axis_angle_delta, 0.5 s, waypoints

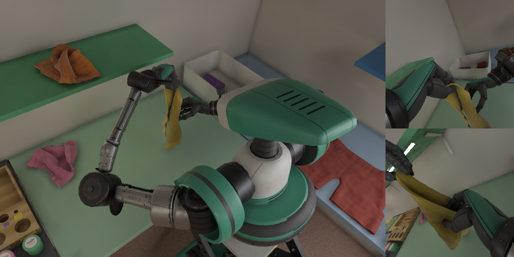R 473 -42 206, 16 93 -34, 98 -18 -1, 31, tips 14 24 124, 21 70 125, 3 70 125, -12 71 122, -28 72 109. L 486 -26 350, 4 -46 -88, -57 72 -40, 0, tips 15 -37 125, 21 -51 126, 4 -49 126, -13 -47 122, -28 -49 109. Base. Camera -160 515 1015, 48 -50 -72, -65 -76 9

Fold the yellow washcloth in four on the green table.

right position: 0.2 -0.2 -2.2; rotation: -0.01 -0.05 1.00 0.8; thumb: 0.0 0.0 0.0; index: 0.0 0.0 0.0; middle: 0.0 -0.1 0.0; ring: 0.0 -0.1 0.0; little: 0.0 0.0 0.0
left position: 0.0 0.0 0.0; thumb: 0.2 -1.9 -0.8; index: -0.1 1.1 -0.4; middle: 0.1 0.6 -0.3; ring: 0.0 -0.1 0.0; little: 0.0 -0.1 0.0
base: 0.0 0.0 0.0
